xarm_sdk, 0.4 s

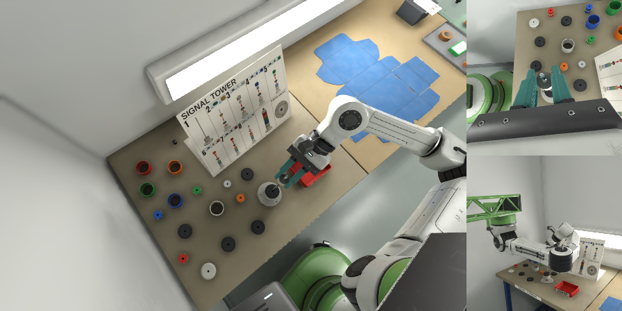R 603 -78 242, 1 71 -71, 100 -1 0, 26. Base. Camera 602 138 860, 22 -25 -94, -70 -72 2
arm.set_servo_cartesian([602.6, -78.0, 242.1, 179.9, -45.2, 89.6])
arm.set_gripper_position(232)
base.move(0.0, 0.0, 0.0)

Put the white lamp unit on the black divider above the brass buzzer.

arm.set_servo_cartesian([602.7, -78.6, 148.2, 179.9, -45.1, 89.6])
arm.set_gripper_position(189)
